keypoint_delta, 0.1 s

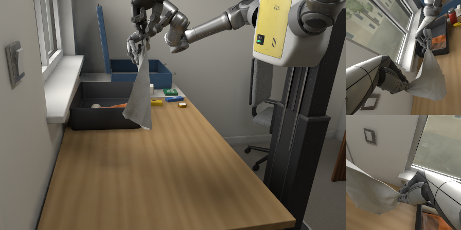R -118 205 1072, 7 93 -37, -98 -1 -19, 0, tips 18 49 134, 30 57 136, 7 52 135, -11 46 60. L -82 86 868, -13 97 -19, 82 0 -57, 0, tips 17 -44 135, 21 -54 136, 7 -48 134, -11 -46 60. Base. Camera 551, 2 36 93, 100 -5 0

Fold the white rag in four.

R493486499500506516501506514t503527487i491482492m499488493r500499500 L493504497510502506508501502t504469486i500517493m498511493r500500500 B500500500
